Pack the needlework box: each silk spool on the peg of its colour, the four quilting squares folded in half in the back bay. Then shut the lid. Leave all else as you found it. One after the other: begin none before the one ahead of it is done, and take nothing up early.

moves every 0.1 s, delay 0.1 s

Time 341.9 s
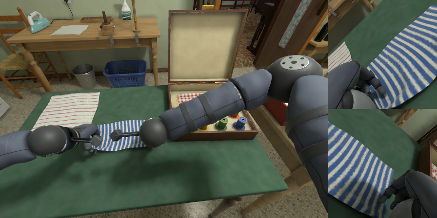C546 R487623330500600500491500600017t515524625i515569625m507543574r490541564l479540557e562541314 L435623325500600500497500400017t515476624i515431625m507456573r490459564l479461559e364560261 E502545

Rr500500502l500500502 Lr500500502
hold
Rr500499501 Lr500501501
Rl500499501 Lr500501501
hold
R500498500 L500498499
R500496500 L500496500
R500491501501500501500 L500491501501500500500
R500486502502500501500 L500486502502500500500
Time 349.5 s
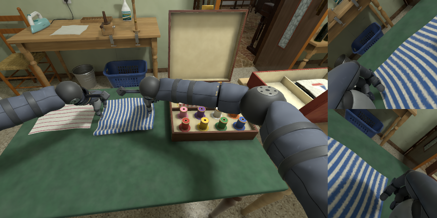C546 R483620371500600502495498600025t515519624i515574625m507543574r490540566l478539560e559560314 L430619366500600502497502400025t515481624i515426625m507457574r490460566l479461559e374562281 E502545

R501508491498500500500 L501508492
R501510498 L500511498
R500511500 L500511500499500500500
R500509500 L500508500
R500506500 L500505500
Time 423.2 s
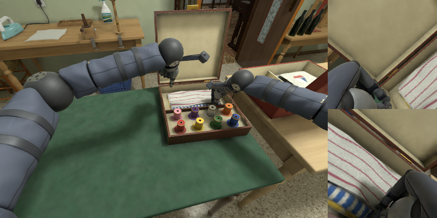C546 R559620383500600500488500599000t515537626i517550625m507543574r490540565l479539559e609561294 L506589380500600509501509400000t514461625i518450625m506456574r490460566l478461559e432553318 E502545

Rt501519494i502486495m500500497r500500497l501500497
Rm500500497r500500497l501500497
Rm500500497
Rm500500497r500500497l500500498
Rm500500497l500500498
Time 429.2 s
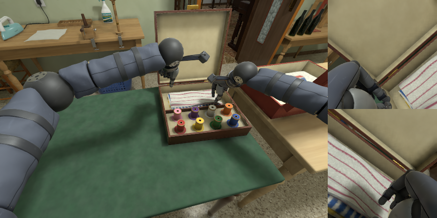C546 R559612384500600500488500599011t515528624i515565625m507543574r490541565l478540559e609558294 L506590380500600509501509400000t514461625i518450625m506456574r490460566l478461559e432553318 E502545

R498493503
R497495506502500500500
R496496508503500500500 Lt500497499
R495498509504500500500
R494498510504500501500
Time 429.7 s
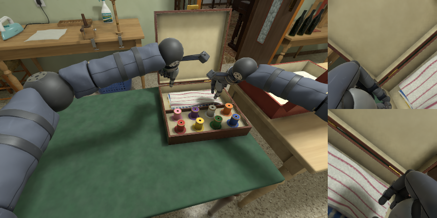C546 R557610387500600504488496599011t515528624i515565625m507543574r490541565l478540559e607558295 L506590380500600509501509400000t514461625i518450625m506456573r490460565l478461559e432553318 E502545

R494498511504500501500
R495499511504500500500
R495501509504500500500 Lt500496499
R496503508504500500500 Ll501500499
R496504507
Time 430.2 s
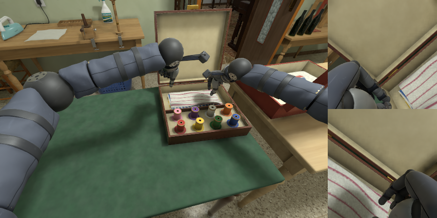C546 R554610393499599512488488599011t515528624i515565625m507543574r490541565l478540559e604559297 L506590380500600509501509400000t514461625i518450625m506456573r490460565l479461559e432553318 E502545

R496505507502500500500
R496506507503500501500
R497506506503500501500
R498505506502500500500
R497504506502500500500
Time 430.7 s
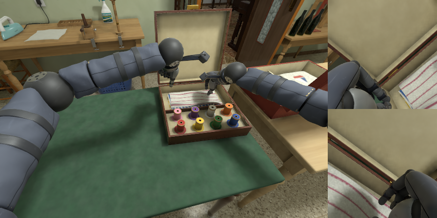C546 R552613397498599516488484598011t515528624i515565625m507543574r490541565l478540559e602561299 L506589380500600509501509400000t514461625i518450625m506456573r490460565l479461558e432553318 E502545

R497503504
R498502502501500500500
R500501501
hold
R500500500 Lt500497499
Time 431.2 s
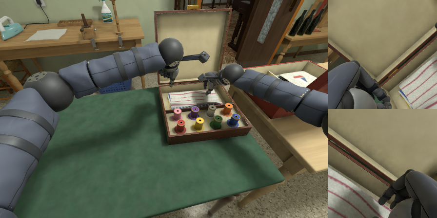C546 R552614398498599517488483598011t515528624i515565625m507543574r490541565l478540559e601562300 L506590380500600509501509400000t514461625i518450625m506456573r490460565l479461558e432553318 E502545

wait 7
Lt501496499
hold
hold
R500501500
R500502501
R500504502 Lt500497499
R499505502
R499506502
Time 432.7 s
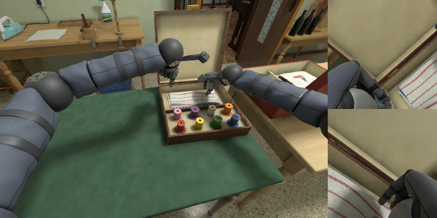C546 R552616399498599517488483598011t515528624i515565625m507543574r490541565l478540559e600563300 L506590380500600509501509400000t514461625i518450625m506456573r490460565l479461558e432553318 E502545

R499506502
R500505502
R500504501
R499504500
R499504500
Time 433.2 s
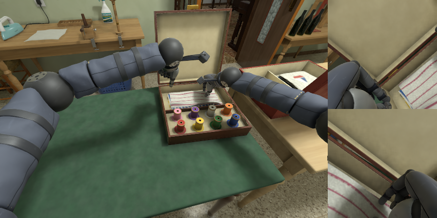C546 R551618400498599517488483598011t515528624i515565625m507543574r490541565l478540559e599564300 L506590380500600509501509400000t514461625i518450625m506456573r490460565l479461558e432553318 E502545

R500504500
R500504500
R500503500 Lt500496499
hold
R501501500
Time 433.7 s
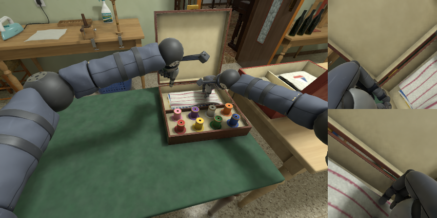C546 R551620400498599517488483598011t515528624i515565625m507543574r490541565l478540559e598565301 L506589380500600509501509400000t514461625i518450625m506456573r490460565l479461558e432553318 E502545

hold
hold
R500500500
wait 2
R500500499 Li500498500
R500500498
R501500497
R500500496 Lt501497499
R500500496
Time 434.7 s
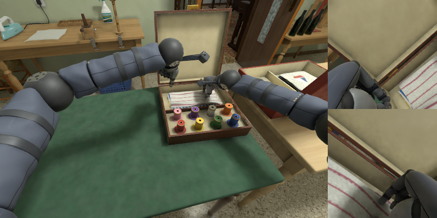C546 R552620399498598517488483598011t515529624i515565625m507543574r490541565l478540559e600565300 L506590380500600509501509400000t514461625i518450625m506456573r490460565l479461558e432553318 E502545

R500500496
R501500495t499499500
R501500495 Lt500496499
R501500497
R500500498t500499500 Lm500500499
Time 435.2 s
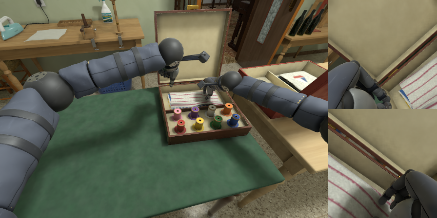C546 R552620397498598517489483598011t515529624i515565625m507543574r490541565l478540559e601565299 L506589380500600509501509400000t514461624i518450625m506456573r490460565l479461558e432553318 E502545

hold
Lt500497499
hold
hold
hold
hold
hold
hold
Rt501499501
hold
Lr500500499
hold
Rt500498500
Li500499500
hold
Lt501496499
Li500498500
Li500498500
hold
hold
hold
hold
Lt500497499i500498500
Rt501499500
hold
Li500498500
Li500498500
Lt500496499i500498500
Li500498500
Li500498500
Rt499500500
hold
hold
hold
hold
hold
Rt501500500
hold
hold
Rt500499500
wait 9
Lt501497498i500497500
hold
Lt500496499i500498500
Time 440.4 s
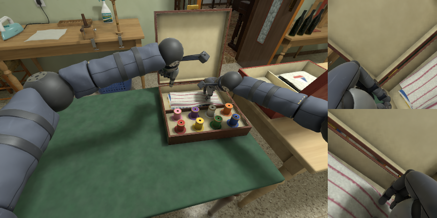C546 R552620396498599517488483598011t515528624i515565625m507543574r490541565l478540559e601565299 L506589380500600509501509400000t514461624i518450625m506456572r490460564l479461558e432553318 E502545

Rt500500501 Lt500495498i500500499m500500499r500500499l500500499
Lm500500498r500499498l500500498
R500500499 Li500499499m500500497
R500500497 Lr500499498l500499498
R501501496t500499500
R501501496 Lm500500499
hold
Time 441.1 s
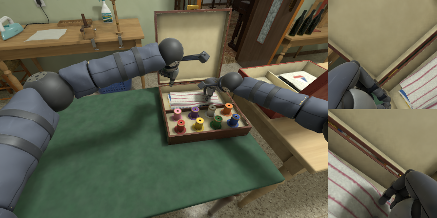C546 R552620395498598517489483598010t515529625i515565625m507543574r490541565l478540559e603565298 L506589380500600509501509400000t514461623i518451625m506456569r490459561l479460555e432553318 E502545

R500500498t500498500
hold
Rt500498500 Li500498500
Rt500498500 Li500498500
Li500498500
Lt500496499i500498500
Li500498500
Li500498500
R500498500 Li500498500
R500496501 Li500498500
